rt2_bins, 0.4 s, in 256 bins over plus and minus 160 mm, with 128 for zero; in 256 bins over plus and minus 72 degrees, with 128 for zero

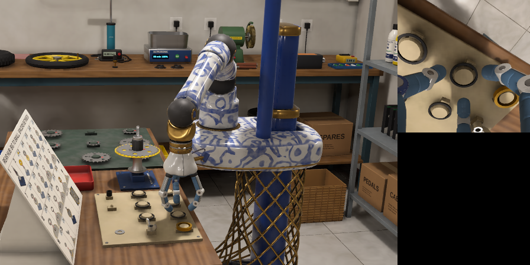R 304 550 43, 0 1 -100, -1 100 1, 50, tips 0 -33 147, 29 17 147, -28 16 147. Base. Camera 602 2030 689, -22 -93 -28, -98 21 4

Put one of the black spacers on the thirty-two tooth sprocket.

0 131 130 113 128 128 128 166 128 128 128 128 128 128 128 128 128 128 128 128
